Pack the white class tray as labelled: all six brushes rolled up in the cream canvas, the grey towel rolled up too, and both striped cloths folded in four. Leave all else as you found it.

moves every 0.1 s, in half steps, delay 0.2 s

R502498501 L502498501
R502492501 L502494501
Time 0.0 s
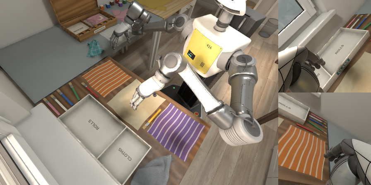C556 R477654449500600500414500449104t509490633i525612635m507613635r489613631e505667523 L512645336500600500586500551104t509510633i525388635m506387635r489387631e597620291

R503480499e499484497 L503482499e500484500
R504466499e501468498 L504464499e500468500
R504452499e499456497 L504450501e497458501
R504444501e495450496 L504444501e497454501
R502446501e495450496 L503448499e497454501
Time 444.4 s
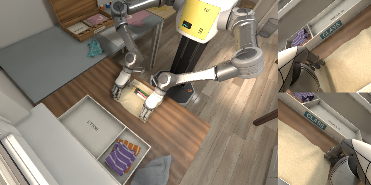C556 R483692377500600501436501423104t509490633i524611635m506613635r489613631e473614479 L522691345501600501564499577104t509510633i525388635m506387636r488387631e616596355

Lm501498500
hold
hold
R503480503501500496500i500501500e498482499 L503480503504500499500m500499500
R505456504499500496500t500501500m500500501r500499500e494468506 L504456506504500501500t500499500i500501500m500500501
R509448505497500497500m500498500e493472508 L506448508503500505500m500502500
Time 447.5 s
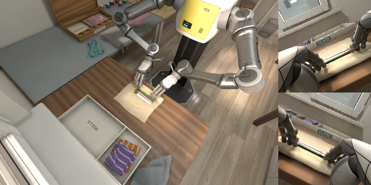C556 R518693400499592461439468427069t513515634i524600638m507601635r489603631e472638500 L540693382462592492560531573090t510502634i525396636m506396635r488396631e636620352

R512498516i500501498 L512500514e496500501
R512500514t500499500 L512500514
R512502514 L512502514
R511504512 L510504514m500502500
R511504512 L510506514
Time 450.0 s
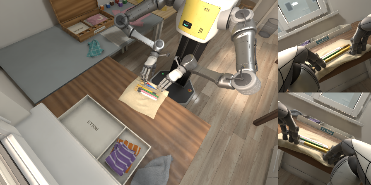C556 R529695413500592461440469427088t510498634i524603636m506603635r489604631e474644504 L551693395461592491560533573089t510502634i525396636m507396635r488397631e637627353

R502502501 L499512497m498508502r500499501
R500504500 L499514497
R500504500 L499514496e496492499
R500502500i501501499 L497514495e496492499
R500502500 L496516494r500500499
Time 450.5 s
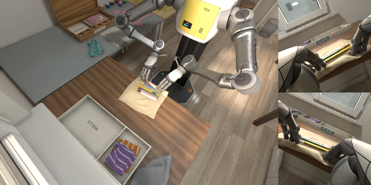C556 R529695413500592461440469427089t510498634i524603636m506604635r489604631e475645504 L550694395461591490560534573090t510502634i525396636m507396635r488396632e636627353

R499502497i500501500m500500501 L496514494i500500499
L497514495
Rm500499501 L497514495
R498502499 L496514494i500501500
R499502497 L496514494
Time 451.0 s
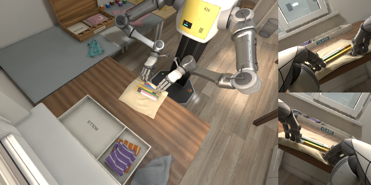C556 R528696413499592461440468427090t510498634i525604635m506605635r489604631e475645504 L549694393460591490560534573090t510502634i525396635m506396635r488396631e636626353

R499502497m500498500 L496514494
R499502497 L496510494i500502501
R499502497 L496504494
R497502497 L496506494m500503501
R497502497 L494506494m500501500
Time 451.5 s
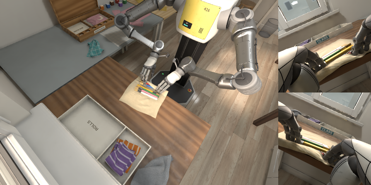C556 R528696412499592461440468427089t510498634i525604636m507604635r489604631e475644504 L548695391461592491560533573087t510502634i525397635m505401636r488396631e636626353

R497502497 L492508491i500499500m500498501
R497502497m499499501 L492508491m500496501
R497502495 L494508492m500495501
R496502494 L494506492m500494501
R496504494 L492506491m500495501e494490498
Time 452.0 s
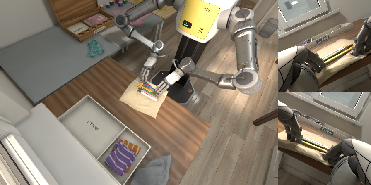C556 R527696411499592461440468427089t510498634i525604636m507603635r489604631e474644503 L546695390461592491560532573087t510502634i525396635m506402635r488396631e636625353

R495504496 L492504491m500496500
R497504497 L492504491
R495504496 L492502491
R496504494e496492492 L492502491
R496504494 L492502491
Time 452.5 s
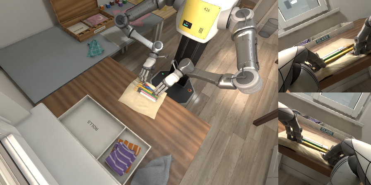C556 R526696410499592461440468427089t510498634i525604636m507603635r489604631e474643503 L545696388462592492560532573090t510502634i525396635m507395635r488396631e636624352

Lm499501500
Rm499500501 L499502497
hold
hold
Rm499499500 Lm499501501
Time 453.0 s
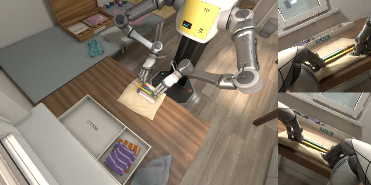C556 R525696409499592461440468427089t510498634i525604636m507604636r489604631e474643502 L543696386462592492560532573090t510502634i525396635m507395635r488396631e636623352

R502498501 L500498500
R502490501 L500488500m499502501
R500482500503500499500i500499500 L500480500501500498500t500499500i500501500
R502476501m500499500 L500476500501500498500m500501499e495476496
R502476501502502501500t500501500m501499500r500499500 L502476501501500498500t500499500m501499499r501502500
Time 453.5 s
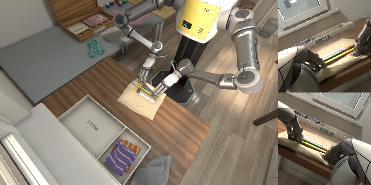C556 R525694409500592462440469427089t510498634i525604636m506603636r489604631e473642502 L543694386463592492561531573089t510502634i525397636m506397636r488396631e636622352

R502478501504502501500 L502478501501500496500m501500500r501501500
R498480499504500499500m501500500r500498500 L501480498501498496500t500498500i500501500m500501500r500503500
R492480498506500500500t500505501i500497501m500499500 L501480496502498494500t500493501i500503500m500503500r500501500
R486480498508502501500t500501500i500499500e489468488 L502480492501498492500t500498500i500502500r500502500
R480478498511502499500t500503500i500497500m500496500r500497500 L506480487502498488500t500495500i500502500
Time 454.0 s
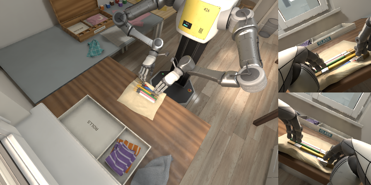C556 R524688408499594465439472426086t510500634i525602636m507603636r489602631e472638500 L543688385466594493561528574084t511498634i525399635m506398635r489398631e635616351

R473478498515502499500t500505500i500499500m500499500r500496500 L509480484502498486500t500502500m500501500
R470480496515502499500t500499500i500501500r500499500 L510480482502498486500t500499500i500502500m500501500r500502500
R468484496515502500500t500502500i500498500m500497500r500497500 L510484482502498486500t500491500i500506500m500504500r500504500e499452496
R470488495515502500500t501503500m500495500r500495500 L510488482503498484500t500498500i500502500m500503500r500503500e499458497
R476492496515502500500t501503500i500495500 L507490483502500486500i500501500m500501500r500503500e501470498
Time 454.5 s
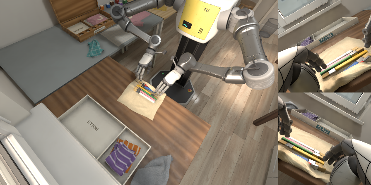C556 R517684408499597477437482424081t511503634i525600636m507600636r489599631e469627499 L546684381478597495563518576076t511494634i525403635m506401635r489401631e635606350

R480496498512502502500t501504500m500495500r500495500 L507494485502500488500t500495500i500504500m500503500e496474499
R484496499510500501500t501504500i500495500m500495500r500495500 L508498488501498490500t500501500i500501500m500501500
R484494499510500501500m500495500 L506496487501498490500t500499500i500502500m500504500r500502500
R485500501510500501500t501504500i500495500m500495500r499495500 L506500489501500490500t500495500i500504500r500504500
R485500500508502501500t501504500m500495500 L506498489501500490500t500501500i500501500m500501500r500501500
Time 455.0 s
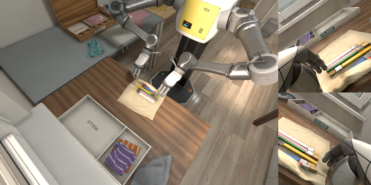C556 R511683407499599489437491423067t512509634i525593636m507592636r489591631e467620497 L548683377489599497563509577071t512492634i525406636m506404635r489404631e635599349

R487500500508502501500t501504500i500495500m500495500r500495500 L506500489501500492500t500499500i500503500m500503500r500503500
R489500501510500503500t501504500m500495500 L506502489499500491500i500501500m500501500r500503500
R493500502508500502500t501504500i500496500 L505502491500500494500t500490499i500506500m500503500
R497500501t500501500i500499500 L503500497499500496500t500500499i500501500
Rt500509499i500494499m500497499 L502498501t500500499i500501500m500501500
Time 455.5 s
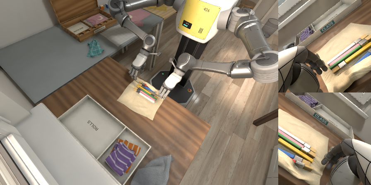C556 R507684407498600497436496423054t513515634i524587636m507584636r489585631e467617496 L549684373497600497564504577062t512488634i525411636m506408635r489409631e635596350

Rt500501500i500498500m500500499 Lt500503500i500498500m500501500
Rt500502500i500498500m500500499 Lm500501500
R502504501m500500501r500498500 L501504503t500498500i500501500m500503500r500502500
R500514500i500499500m500499501 L503514503502500501500t500495500i500503500m500501500
R500522500501500498500t500501500i500498500m500498500r500498500 L503522505503500499500t500499500i500501500m500501500r500501500
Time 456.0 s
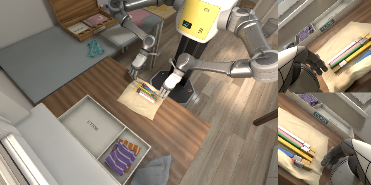C556 R507684407498600497436496423048t513519634i524583636m507583635r489584631e467617495 L550684373498600497564503577061t512488634i525411636m506410635r489410631e634596350

R500524500t500505500i500497500r500498500e503510497 L503524505t500499500i500501500m500501500r500502500
R498524499t500501500i500498500r500499500 L504524506503500499500t500492500i500504500m500503500r500504500
R498524499502500501500t500501500i500498500r500498500 L504522506503500499500t500499500i500501500m500501500r500501500e491508501
R500518500t500508499i500494499m500497500 L504518506503500499500t500500501r500502500e490508499
R502508501t500499500i500499500m500501500 Lt500502500i500501500m500502500
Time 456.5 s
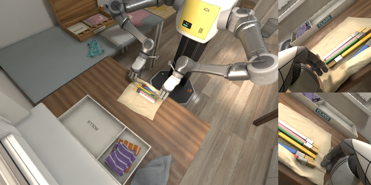C556 R506691407498600498436498423043t514521634i524580636m506581635r489582631e468620495 L550691375499600499564501577051t513481634i525415636m506413635r489414631e633600350

Rt500499500m500499500
Lm500503500
hold
Ri501500500m500501500r500498500 Lt500498500i500502500m500503500r500502500
Rt500505500i500497500m500499500r500495500 Lt500495500i500503500m500501500r500506500
Rt500507499i500496499r500494500 Lt500499500i500501500r500501500
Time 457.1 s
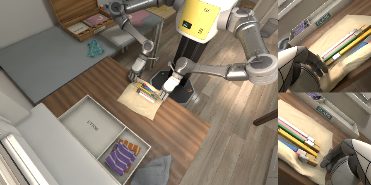C556 R506692407498600499436498423041t514522634i525578635m506580635r489580631e468621495 L550692375500600500564500577051t513483634i524416636m506416635r489415631e633600350

Rt500507499i500496499m500498500 Lt500498500i500503500m500503500r500502500
R502500501498500499500t500508499i500497500m500498500r500497500 Lt500495500i500504500m500502500r500504500
Rt500507499i500498500 Lt500499500i500501500m500501500r500501500
R500500500t500507499m500498500r500498500 Lt500498500i500503500m500503500r500503500
R500500500499500502500t501509499i500497500m500498500r500498500 Lt501496500i500505500m500505500r500504500
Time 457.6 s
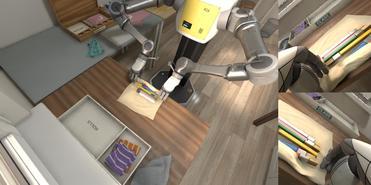C556 R507692407499600498436498423035t514524634i525573635m506577635r489573631e468621495 L550692375500600500564500577043t514478634i524420636m506418635r489421631e633600350

Rt501510499m500498500 L502500501498500499500t501496500
Rt501512498i500496500m500497500r500498500 Lt501496500i500506500m500505500r500505500
R500500500497500501500t501509499i500499500m500498500r500498500 L501500503t501496500i500506500m500505500r500505500
Rt501509499i500499500m500498500r500497500 Lm500505500
Rt501510499i500499500m500498500 L501500503499500502500t501496500i500506500m500505500r500505500
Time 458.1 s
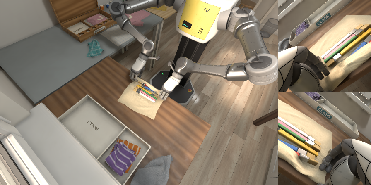C556 R507692407498600498436497423030t514526634i525569635m506574635r489570631e468622495 L551692375500600499564501577031t515473634i525426636m506425635r489427631e633601350

Rt501511498i500497500r500498500 Lt501496500m500505500
Rt501513497i500496499m500497499r500498500 Li500506499m500505500r500505500
Rt501515497i500496499r500498500 Lt501496500m500505500
Rt502516497i500497499m500497500 Lt501496500i500506500m500505500r500505500
Rt502517496i499497499m500498500 L502500501497500501500t501496500m500505500
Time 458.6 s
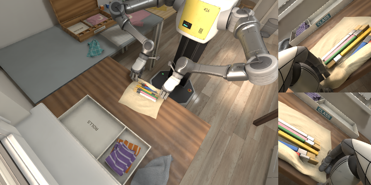C556 R507692407498600498436497423025t515527634i525565634m506570634r489567631e468622495 L551692375499600499564502577018t516468634i525434635m506433635r489434631e633601350

Rt501512497i499497499m500497500r500498500 Lt501496500i500505500m500505500r499505500
Rt500507498i499496499m500497499 Lt501496500i500506500m500505500r499505500
Rt499505498i500496499r500498500 L503500503499500502500t501496500i500506500m500505500r500505500
Rt499505498i500496499m500497499r500498500 Lt501496501i500507500m500505500r500505500
Rt499506498i500496499 Lt501496501i500507499m500505500r500505500
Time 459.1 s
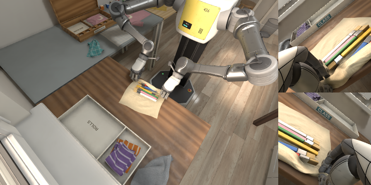C556 R507692407498600497436497423002t518545630i524560633m506566633r489564631e468622495 L551691375498600498564503577004t517462634i525441636m506441636r488441631e633602350

Rt499507498i500495499m500497500 Lt501495500i500506499m500505500r500505500
Rt500508497i499494498r500498500 Lt501492500m500505500r500505500
Rt500510497i499493498m500497500 Lt501491499r500503500
R500496500t500511496i499492498m500497500r500498500 L500500500t501489497i498505498m500504498
R500492500t500512495i499490497m500497499r500498500 L500498500t503479492i496512495m500507496
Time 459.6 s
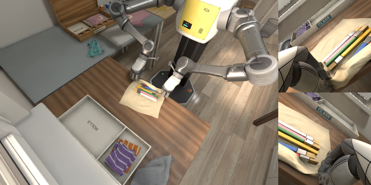C556 R507692407498600497436497423000t518547630i524560633m506562633r489562631e468622495 L551691375497600498564503577000t517459636i526445636m506446637r488448632e633601350

R500490500501500498500t501514494i498488496m500496499r500497500 L499492497501500498500t504470487i495517493m499510495
R500488500503500499500t501514494 L499488497t504468487m499510495
R500488500t501515494 L500486500501500498500t504469487i496518492
R500488500503500499500t501515493i498488495m500497499r500498500 L500486500503500499500t504469487
R498488499t501515493 L498486499t504469487
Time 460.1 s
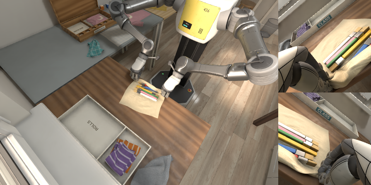C556 R506690407499600499436498423000t518547631i524560634m506560633r489558631e468620495 L550690375499600498564502577000t517458636i523445636m507448636r488449631e633600350

R498488499t501515493i498487495 L500488500501500498500t504469487
R500490500501500498500t501516493 L500490500501500498500t504469487
R500494500t501516493 L500492500t504469487
R502496501t501516493m500496499 Lt504469487
Rt501516493 Lt504469487
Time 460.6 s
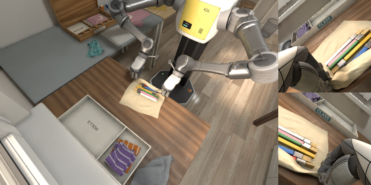C556 R506688406500600500436500423000t518547631i524560635m506559633r489557631e468618495 L550687374500600500564500577000t517458636i525445636m507448636r488449631e633597350

Rt501516493 Lt504469487
Rt501517493i498486495r499499500 Lt504469487
R500498500t501517493 Lt504469487
R494492494t501517493r500499500 L499494497t504469487
R489488488t501518492i498485494m499495498r500499500 L498490493t504469487
R489486488t501518492e501484492 L496488492t504469487
